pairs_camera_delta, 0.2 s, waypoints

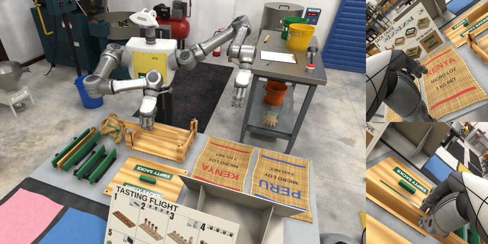R -159 22 1184, -3 82 58, -29 54 -79, 5, tips 17 41 134, 25 62 135, 7 62 135, -11 62 131. L 275 -124 1254, -3 80 60, 27 -57 78, 104, tips 9 10 133, 25 -112 135, 6 -113 135, -11 -113 131. Base. Camera 918, 2 -80 -60

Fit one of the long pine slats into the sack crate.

R: position x=+8 y=+10 z=+4 rotation rx=-0.2 ry=+0.1 rz=-0.2 grip=-5 thumb thumb_x=-2 thumb_y=+19 thumb_z=-7 index index_x=-3 index_y=-12 index_z=-4 middle middle_x=+0 middle_y=-5 middle_z=-2 ring ring_x=+0 ring_y=-3 ring_z=-1 | L: position x=-1 y=+0 z=+0 rotation rx=+0.0 ry=+0.0 rz=+0.2 | base forward=+0 left=+0 turn_left=+0.0
